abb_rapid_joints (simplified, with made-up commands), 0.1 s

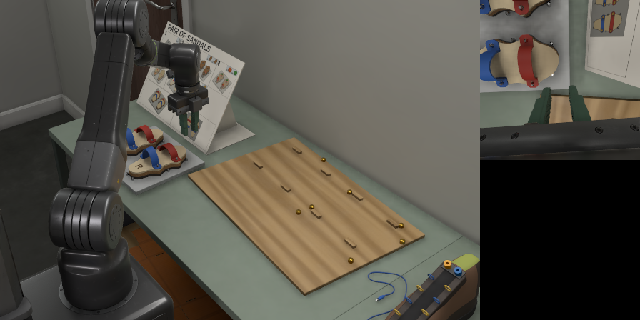R joints -44 56 61 1 62 -50, 555 391 118, -1 1 -100, 100 6 -1, 25. Torso joints 496. Base. Camera -298 -968 1071, 50 66 -55, 79 -61 -1
MoveAbsJ [-44.0,56.4,61.4,0.7,62.1,-49.6], v10, fine, tool0;
g_MoveTo 24.9;
Set_torso [495.9];
Set_base [0.0,0.0,0.0];

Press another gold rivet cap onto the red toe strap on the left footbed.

MoveAbsJ [-38.2,56.1,62.4,0.3,61.5,-56.2], v400, fine, tool0;
Set_base [-0.1,0.2,0.0];
